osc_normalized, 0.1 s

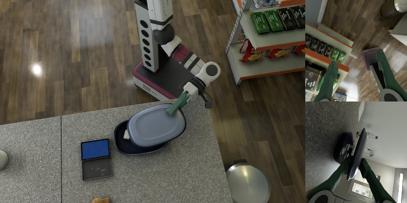R 352 -507 84, -15 -97 -19, -3 -19 98, 15. L 562 212 126, 0 0 -100, 0 -100 0, 100. Camera 539 -814 997, -27 30 -91, 80 60 -4

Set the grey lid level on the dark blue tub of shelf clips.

[0.011, -0.039, 0.002, -0.002, 0.001, -0.098, 1.00, 0.000, 0.000, 0.000, 0.000, 0.000, 0.000, -1.00]
